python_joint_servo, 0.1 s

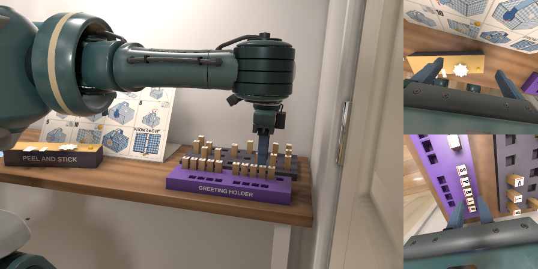R joints 80 104 -84 108 91 -85 -84, 299 -529 80, 1 0 -100, 100 -2 1, 28. L joints 99 12 -89 105 -80 90 -87, 356 -26 148, -1 0 -100, 0 -100 0, 110. Torso joints 343. Base. Camera -530 -570 353, 94 22 -26, 23 -97 3
right.servo_j([1.403, 1.808, -1.472, 1.890, 1.589, -1.490, -1.465])
right.gripper.move(0.028)
left.servo_j([1.735, 0.213, -1.550, 1.830, -1.391, 1.579, -1.522])
left.gripper.move(0.110)
torso.move(0.343)
base.move(0.000, 0.000, 0.000)

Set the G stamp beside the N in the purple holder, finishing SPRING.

right.servo_j([1.407, 1.728, -1.432, 1.916, 1.588, -1.535, -1.362])
